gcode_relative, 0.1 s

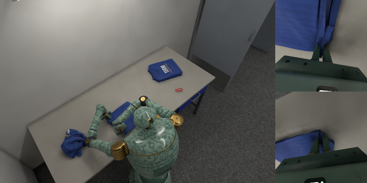R 351 126 820, 3 -15 -99, -19 97 -15, 12. L 560 188 821, 3 -17 -98, -20 97 -17, 10. Base. Camera -398 326 2342, 57 -28 -77, -47 -88 -3

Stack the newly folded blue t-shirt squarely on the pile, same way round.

T1 G91 G1 X0.0 Y0.0 Z0.0 A0.0 B0.0 C0.0 S6.9
T2 G91 G1 X0.1 Y-0.3 Z-0.1 A0.0 B0.0 C0.0 S6.0
